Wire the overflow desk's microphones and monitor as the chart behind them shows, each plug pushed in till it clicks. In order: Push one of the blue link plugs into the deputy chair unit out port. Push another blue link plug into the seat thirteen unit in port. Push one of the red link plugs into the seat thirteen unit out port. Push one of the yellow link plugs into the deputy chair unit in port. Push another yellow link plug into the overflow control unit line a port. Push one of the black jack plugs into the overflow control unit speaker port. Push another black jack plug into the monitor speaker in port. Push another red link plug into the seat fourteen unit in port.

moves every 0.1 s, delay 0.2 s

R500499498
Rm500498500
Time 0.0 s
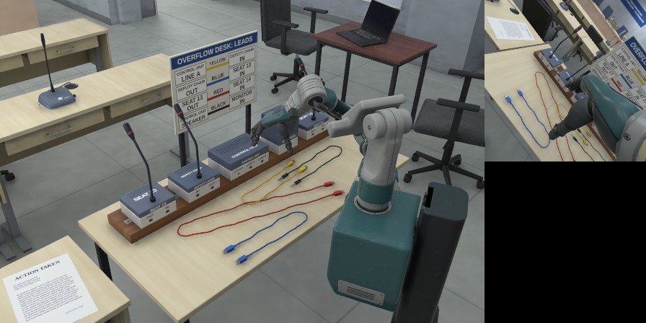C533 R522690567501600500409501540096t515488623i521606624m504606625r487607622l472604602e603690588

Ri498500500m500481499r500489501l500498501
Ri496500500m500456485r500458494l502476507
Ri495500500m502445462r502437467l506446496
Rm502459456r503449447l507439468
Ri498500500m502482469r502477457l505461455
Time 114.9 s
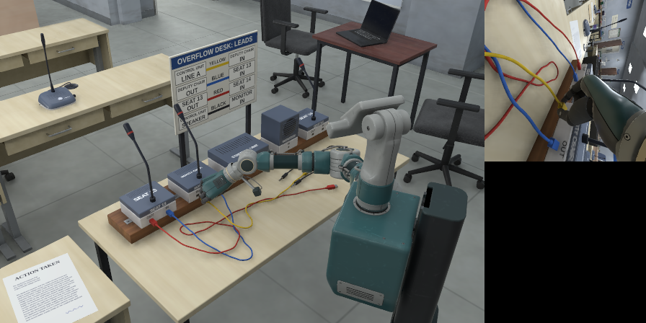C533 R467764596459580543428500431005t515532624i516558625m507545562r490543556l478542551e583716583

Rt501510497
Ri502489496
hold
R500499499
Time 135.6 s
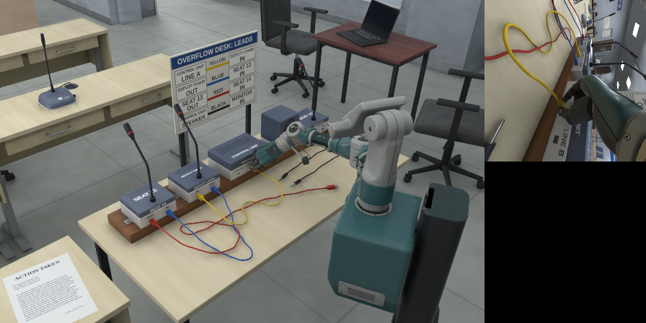C533 R513765648455579541428495431002t517536623i516560624m507545563r490543556l478542551e599707585

hold
Rt503534482i507467482
hold
hold
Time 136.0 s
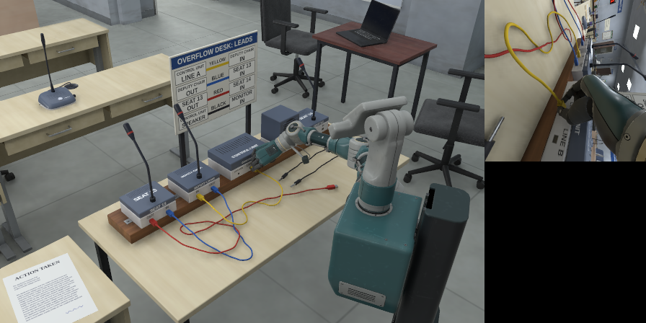C533 R513765648455579540429495430002t517536623i516560624m507545563r490543556l478542551e597708585

R495500505
R495501506
R495501507500500501500
R496501505
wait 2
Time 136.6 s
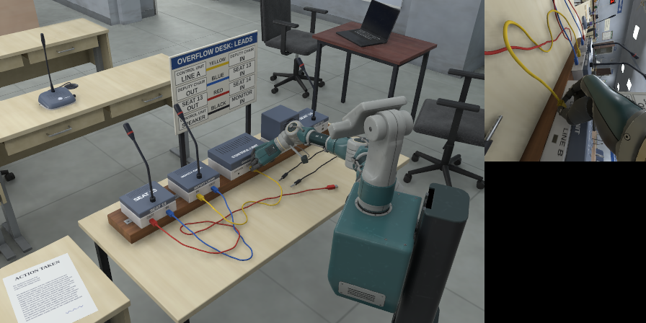C533 R512765649454580540430495429001t517537623i516560624m507545563r490543556l478542551e595708585

R498501503t502530486i506469485
R498501501501501500500t501527488i505472487
Rt501525489i505473488
Rt501524489i504474488
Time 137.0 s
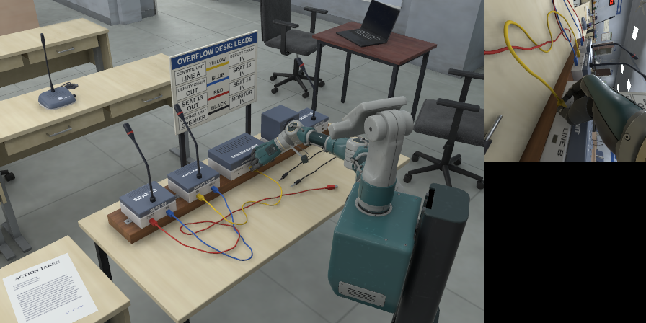C533 R512765649454579539430494429001t517537623i516561625m507545563r490543556l478542551e595708585

Rt501524490i504475489
Rt501523491
R499501501t500522491i502476490
R500500499500500500500
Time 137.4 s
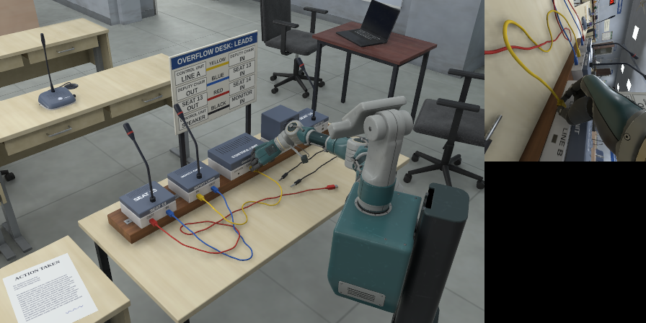C533 R512765649454579540430495429001t518536623i518561625m507545563r490543556l478542551e595708586

hold
hold
hold
R500499498
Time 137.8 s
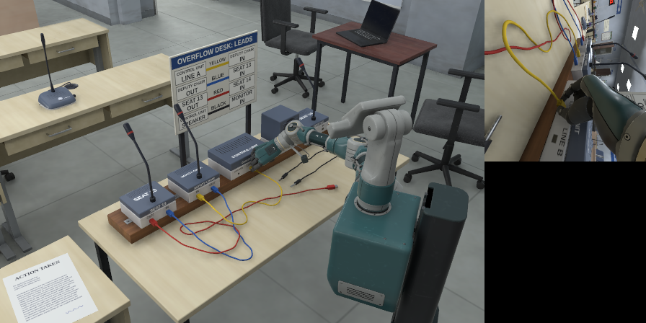C533 R512765649454580539430494429002t518536623i520561625m507545563r490543556l478542551e596708586

hold
Rt501522491
hold
R501499498
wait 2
Rt502523490i500476489
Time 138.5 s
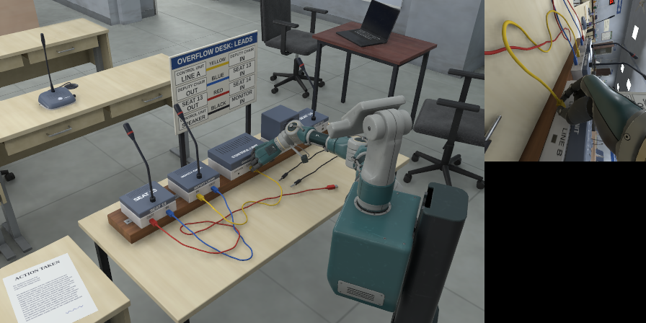C533 R512765649454579540430495429002t518536623i520561625m507545563r490543556l478542551e597708586

Rt502518493i500479491
Rt500507498i499492498
Rt500499500i500501500
Rt500499500
Rt500498500i501502500
Rt500498500i501502500
Rt500494500i500505500m500500501r500500501l500500501
Rt499492500i498506500m500499505r500498504l501498503
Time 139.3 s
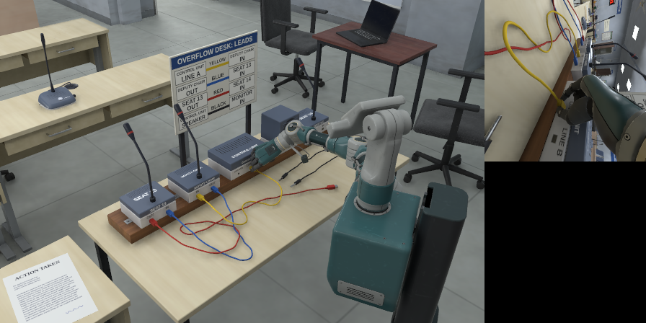C533 R512765649454580540430495429006t518533624i520564626m507545563r490543556l478542551e597708586

Rt498493501i497504500m500500506r500499503l501497504
Rt498496501i497502500m500500506r500498506l501498505
Rt498498501i497500500m500500506r500500504l500499504
Rm500499505r500500504l500500503
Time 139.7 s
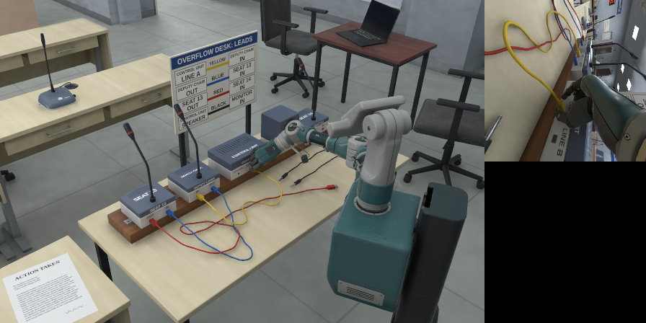C533 R512765649454580540430495429016t517526624i518569626m507544568r490541559l479539554e597708585

R500497498r500500502
R500490499r500500502l501500502
R502481499501500500500
R513475489r500500501l500500501
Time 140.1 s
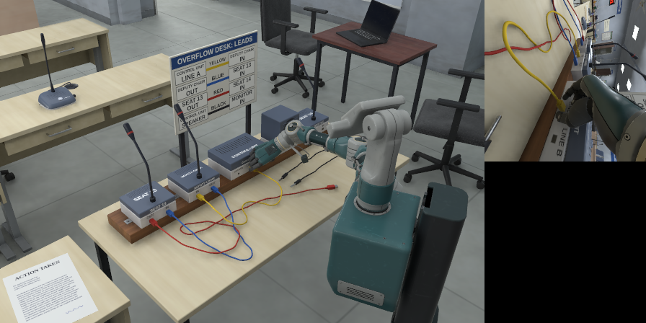C533 R512764649454580540430495429017t516524625i516569626m507543574r490541564l478539558e597708586

R526474475501500501500r500499501
R536480463
R538486458
R538494457500499500500
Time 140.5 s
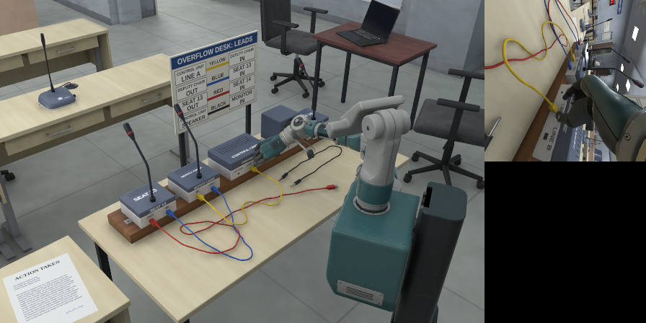C533 R518755643454579541429495429017t515524625i515569626m507543574r490540566l478539559e607700586

R539497458
R541498459e519452484
R542497459e523465481
R542498458
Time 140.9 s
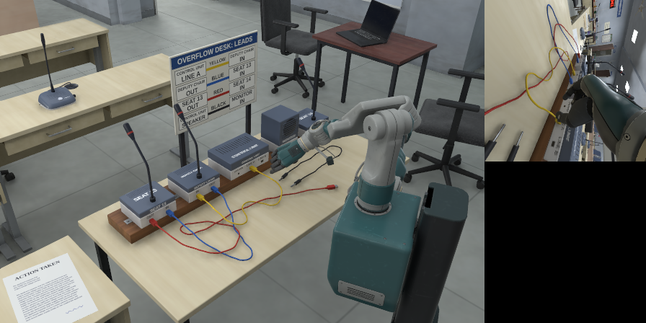C533 R534753626454579541430495429017t515524625i515569626m507543574r490540566l478539559e620671581

R541499458
R535499464
R528499471
R516500483
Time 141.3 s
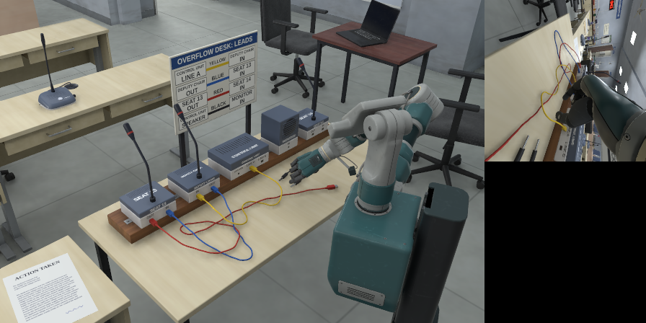C533 R550752610454579541429495429017t515524625i515569626m507543574r490540566l478539559e630657572

R506500493
hold
R499500499500500499500
hold
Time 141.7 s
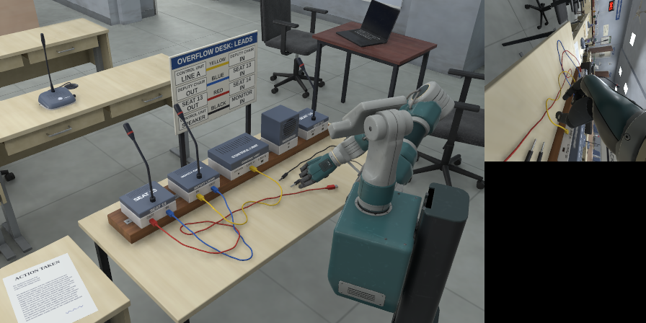C533 R556752604453579541429495429017t515524625i515569626m507543574r490540566l478539559e635653567

hold
B503498500
R500499500 B510491501
B522481502
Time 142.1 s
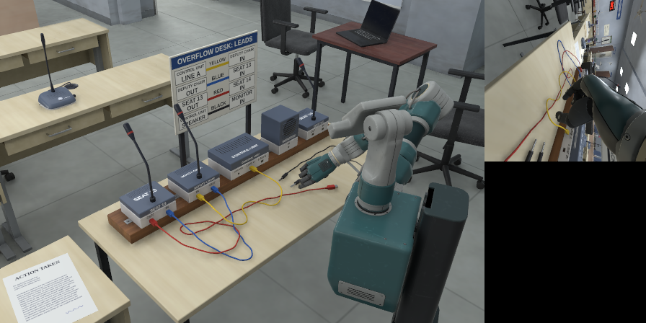C533 R556752604454579540429495429017t515524625i515569626m507543574r490540566l478539559e635653568

B535471504
B544464504
B548461505
B546462504
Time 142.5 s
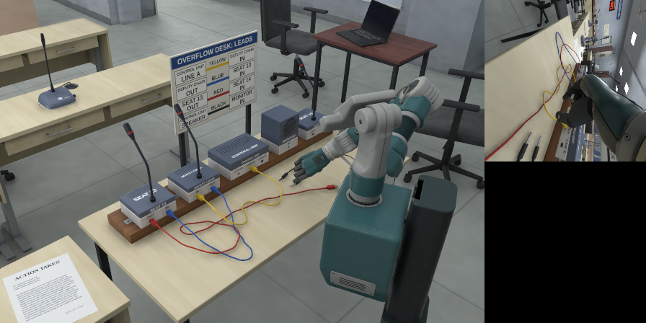C533 R550752615453579540430495429017t515524625i515569626m507543574r490540566l478539559e630653577

B540467504
B531475503
B519485502
hold
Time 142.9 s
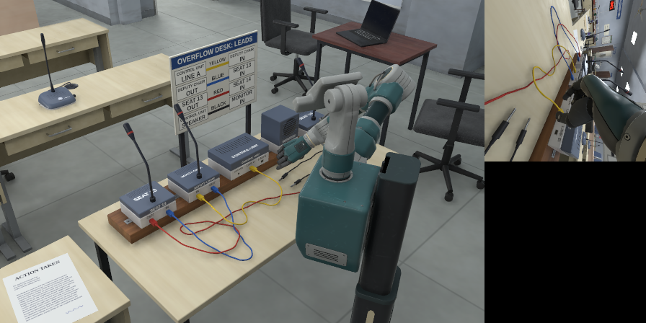C533 R537753636453579539431495428017t515524625i515569626m507543574r490540566l478539559e618653598

hold
hold
hold
hold
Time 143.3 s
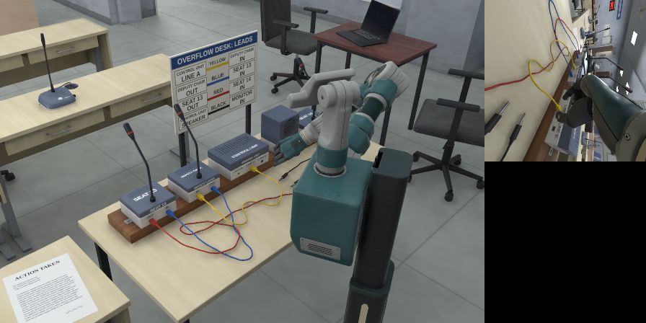C533 R535752638453579540431495428017t515524625i515569626m507543574r490540566l478539559e615652604

hold
hold
hold
hold
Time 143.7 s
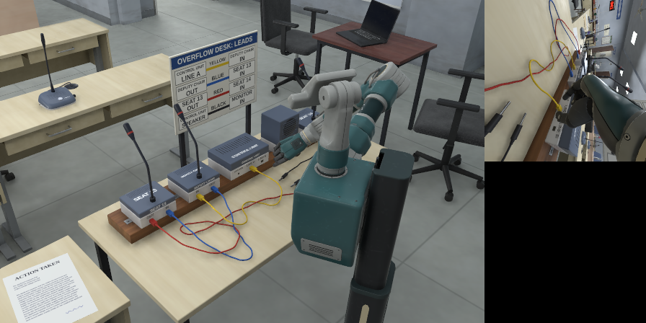C533 R535752639453579539431495428017t515524625i515569626m507543574r490540566l478539559e614653604

R503501500500495500500
R505503501501489499500
R507503503500485497500
R507502503499483494500
R507500503497482492500
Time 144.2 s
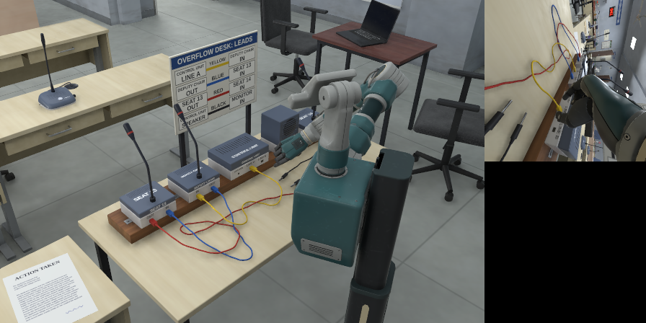C533 R536753639451579537436496423017t515524625i515569626m507543574r490540566l478539559e613653605

R506500502497482491500
R506500502497483490500
R505500502498484490500
R506499502499484489500
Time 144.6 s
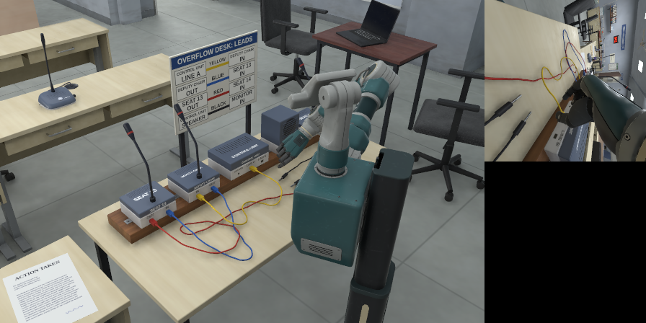C533 R539753640451584522456498410017t515524625i515569626m507543574r490540566l478539559e607654609

R506499502499484489500
R506499502500483490500
R506499502501483492500
R507499501501482494500
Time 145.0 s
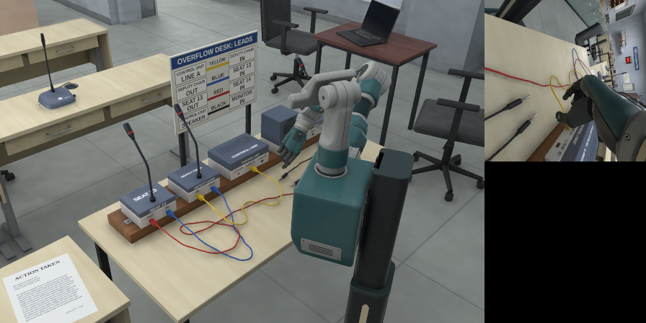C533 R542754641460591509478501402017t515524625i515569626m507543574r490540566l478539559e602656613

R508499501502482495500
R508500501502481498500
R508499502502481501500
R509499502501481503500
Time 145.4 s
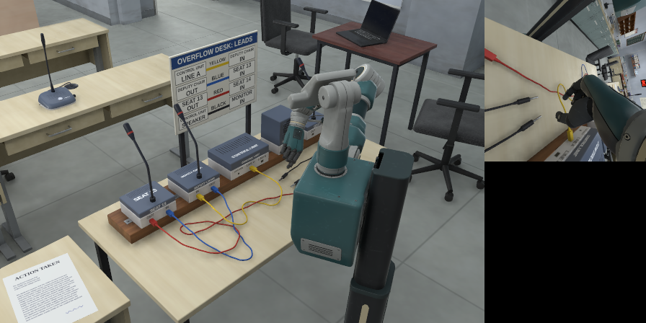C533 R545754642467594502503503400017t515524625i515569626m507543574r490540566l478539559e599659615

R509500502501481505500
R509501501500481507500
R508500502499482509500
R508500501497483510500
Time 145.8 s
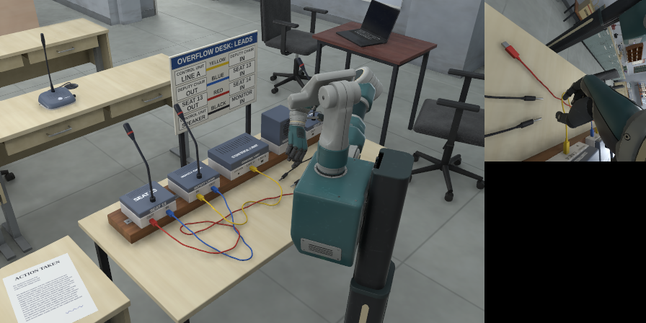C533 R548754643464593494529505404017t515524625i515569626m507543574r490540566l478539559e598662616

R508501502496484510500
R508502502495484510500
R508503502495483510500
R509505503495483510500
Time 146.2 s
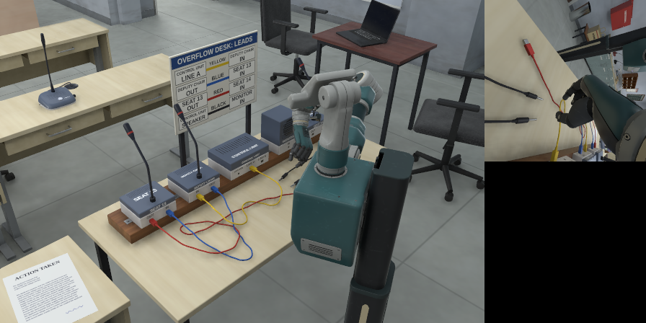C533 R551754644455587481550508414017t515524625i515569626m507543574r490540566l478539559e599666617

R509509502494484509500
R509517502495486507500
R508524502496490505500
R507525501498494503500
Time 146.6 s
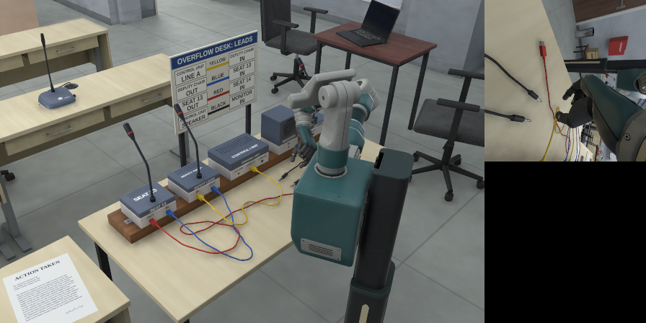C533 R554756645449578464567510427017t515524625i515569626m507543574r490540566l478539559e598675619

R505522499
R503513498
R502505498
hold
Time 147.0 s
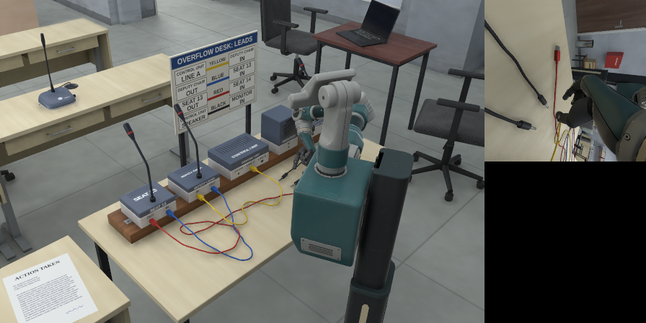C533 R556765645449573455574511434017t515524625i515569626m507543574r490540566l478539559e597686620

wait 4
R500499498
hold
hold
R500499498
hold
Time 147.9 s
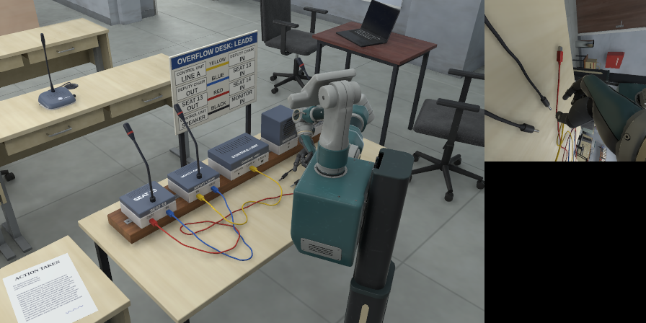C533 R557766645449574456574511434017t515524625i515569626m507543574r490540566l478539559e597687620

hold
R502516500
R502530503
R502531502
R501519501
R501510498
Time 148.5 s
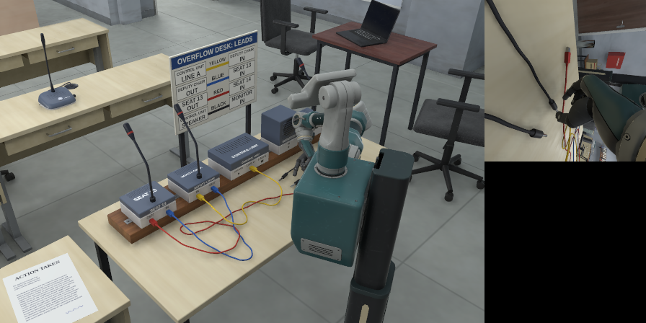C533 R557774646449574455574511434017t515524625i515569626m507543574r490540566l478539559e595693620

R500505498
R500503498i500501500
hold
R500503498500500500500
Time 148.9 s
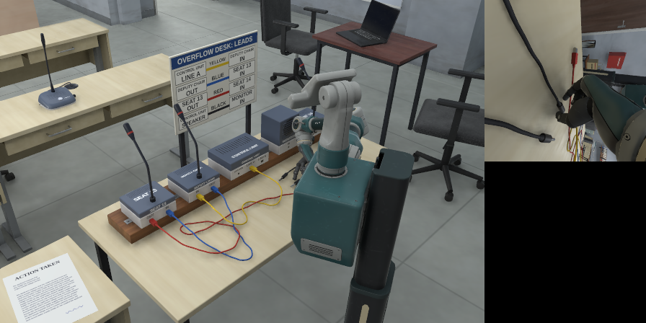C533 R557778647449574455574511434017t515524625i515568625m507543574r490540566l478539559e594699619

hold
Ri501502501
hold
R499502499t500507500i501497501
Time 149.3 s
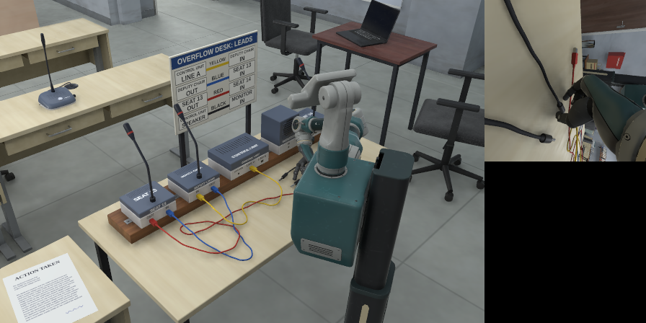C533 R557778647449573455574510434016t515524625i515568625m507543574r490540566l478539559e594699619

R498500499i501496500
R498500499t500506500i501494500
R498500499t500506500i501493500
Rt500506500i501494500
Rt499506500i501493500
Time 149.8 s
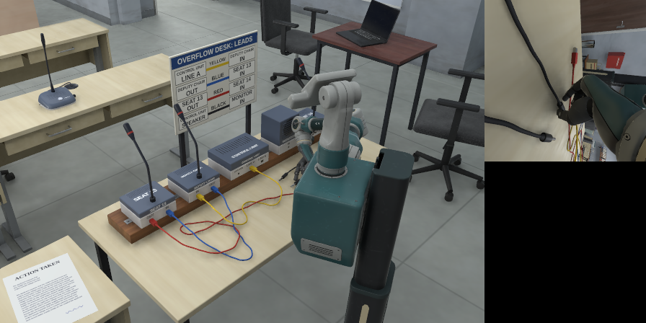C533 R557778647449574455574510434009t516531625i515566626m507543574r490540566l478539559e593700619

Rt499506499i501492499
Rt500501499i501492499
Rt501510496i502489496m500500499r500500499
Rt503520492i504480492m500500497r500500497l501501498
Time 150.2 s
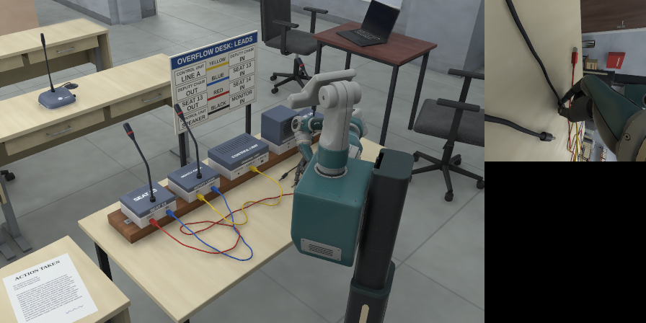C533 R557777647449574455574510434001t515536625i515561627m507543574r490540566l478539559e593700619

R500498499t504528488i505475488
R500495499m500500497r500500497l501501497
R500491498t503522491i503478490m500500497r500500497
R500485498t502515495i503486495m500500497l500500498
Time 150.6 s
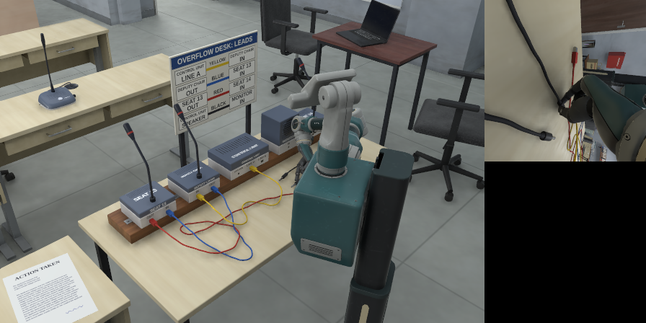C533 R557777647449574455574511434000t515538624i516559626m507543571r490540563l479540558e593699619

R501485498t502511497i499488496m500500497r500500497l500500498
Rt505510497i493488495m500500497l500500498
Rt507511497i498488496m500500497r500501497l500501498
Rt506513496m500500497l500501498
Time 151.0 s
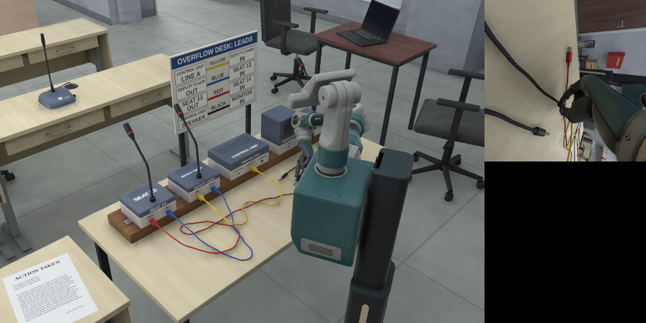C533 R556773647449574455574511434000t513538624i518559626m507543567r490540560l479540555e595695620

hold
Rt501513496i502489496m500501498r500501498l500501498
hold
R501501498
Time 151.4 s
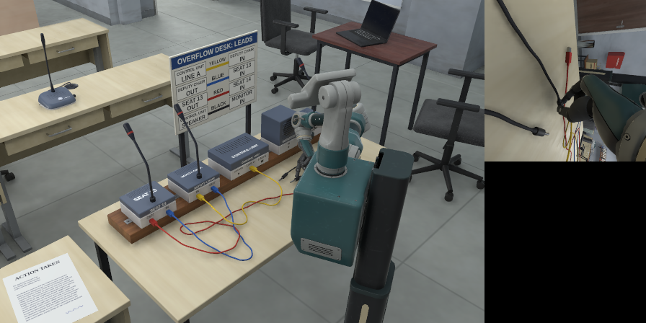C533 R557773647449574455574511434000t518537625i516559626m507544564r490541558l478541553e595695620

R501508498t500512496m500501499r499501499
R501512498
hold
R501502498
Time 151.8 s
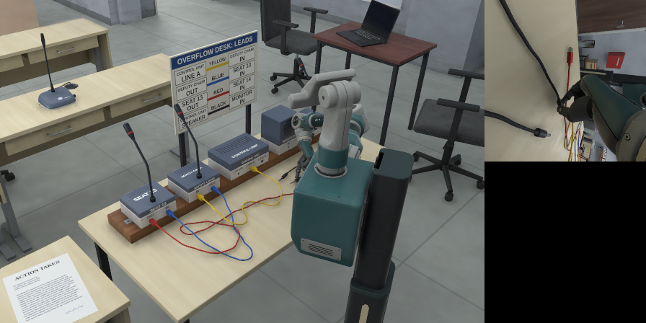C533 R557775647449574455574511434000t518537625i516559626m507545563r490542556l478542551e594696620

R501499498500500500500
Rt499512496i502488496r500501500
hold
hold
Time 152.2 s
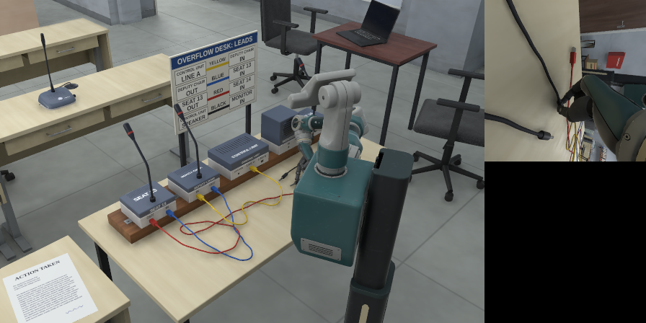C533 R557776647449573455574510434000t518537625i516559626m507545563r490542556l478542551e594698619

R501500499
R501502499
R500503498
R500504498
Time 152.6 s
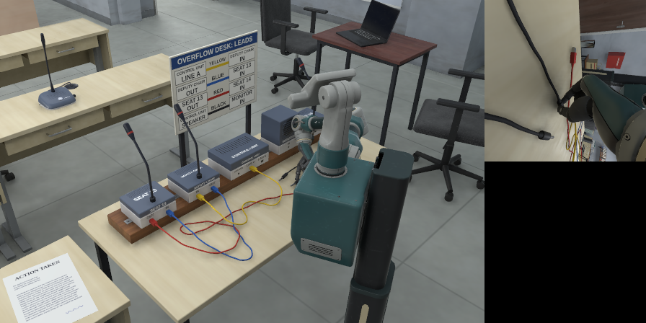C533 R557777647449573455574510434000t517538625i516559626m507545563r490543556l478542551e594698619

R501499498t500513495i502487495
Rt501514495i503485495
hold
Ri502486495
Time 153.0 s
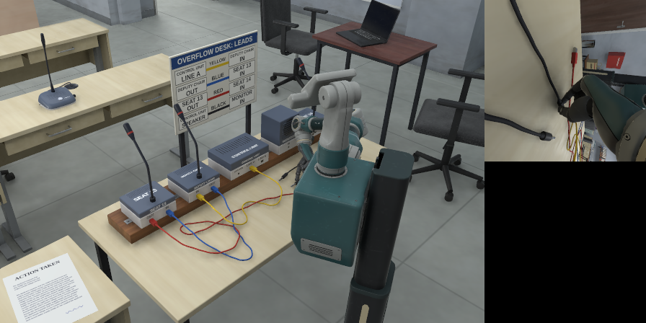C533 R557777647449573455574511434000t516538624i516559625m507545563r490543556l478542551e593699619

hold
R500499498
Rt501512496i502488496
Rt500505499i501495499
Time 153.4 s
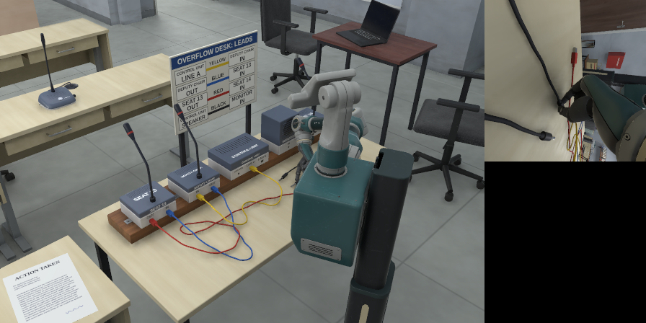C533 R557777647449573455574510434000t516538624i516559626m507545563r490543556l478542551e594699619

Rt500499500i500501500
Rt500499500i500501500
Rt500498500i500502500
Rt500498500i500502500
Rt500495500i499504500m500500501
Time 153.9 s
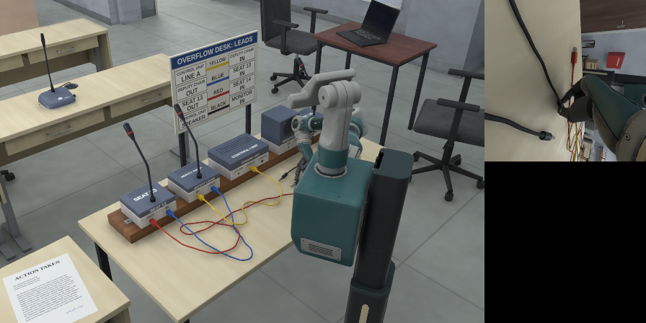C533 R557777647449573455574510434002t516536625i516561626m507545563r490543556l478542551e593699619

Rt500490500i499509500m500500502r500500503l500500503
Rt500491500i500506500m500498507r500499504l501498505
Rm499498508r500498507l501497504
Rm499500506r500499504l501498504
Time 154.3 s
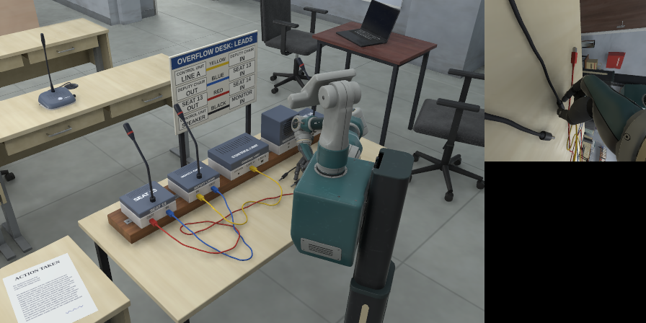C533 R557777647449573455574510434010t515531625i515566626m507545563r490543557l478542552e593699619

Rm500501504r500500503l500499504
Rm500500502r500500502l500500503
Rm500500502r500500502
Rm500500502
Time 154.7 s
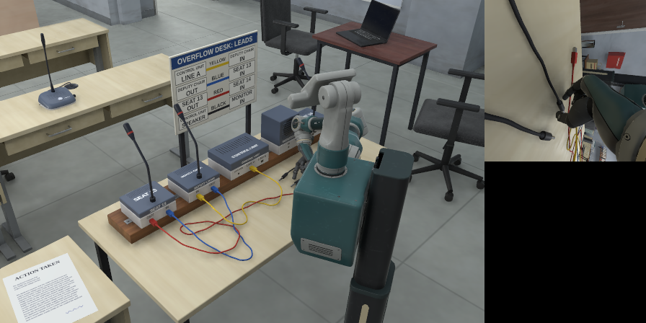C533 R557777647449573455574510434017t515525625i516569626m506544571r490541563l479539558e593699619

Rr500499501
Rm500500501r500499501
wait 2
Rr500500501
R501498498
R501490498
R500480498
R500472498
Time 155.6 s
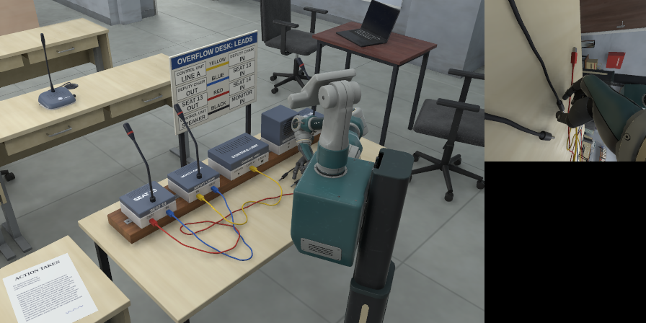C533 R557777647449573455574510434017t515525625i516569626m506544574r490540566l478539559e594699619

R500471498
R501479498
hold
hold
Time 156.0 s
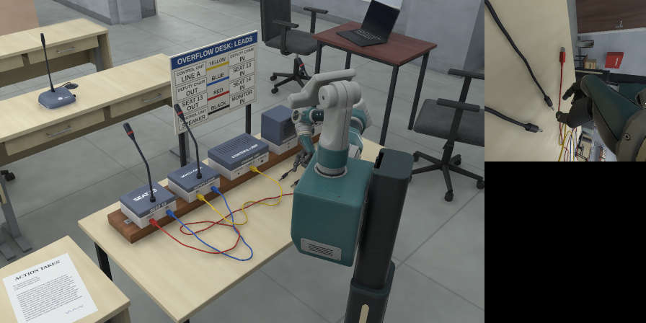C533 R557767647449574455574511434017t515525625i516569626m506544574r490540566l478539559e596691620

hold
hold
R501503498499503498500
R502509498497506496500
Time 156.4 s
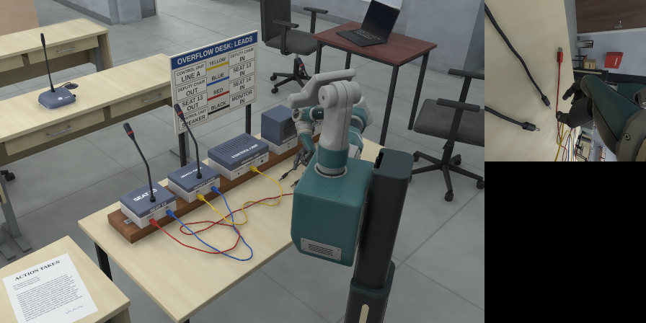C533 R557766647449574455574510434017t515525625i516569626m506544574r490540566l478539559e596689620

R502519498495509495500
R502525498495510495500
R502524498496507496500
R501517498
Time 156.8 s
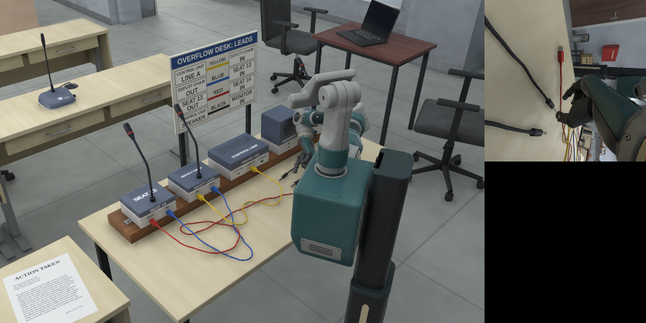C533 R557771647449574456568503427017t515525625i516569626m506544574r490540566l478539559e595695620

R501510498
R501506498
R501503498
hold
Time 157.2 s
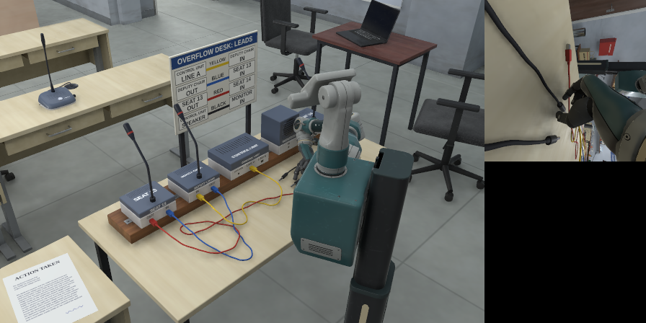C533 R557778647449574456565499424017t515525625i516569626m506544574r490540566l478539559e592703619

Ri500500499
Rt500499499
hold
Rt500505500i500496500
R500499498t500504500i500497500
Ri500496500
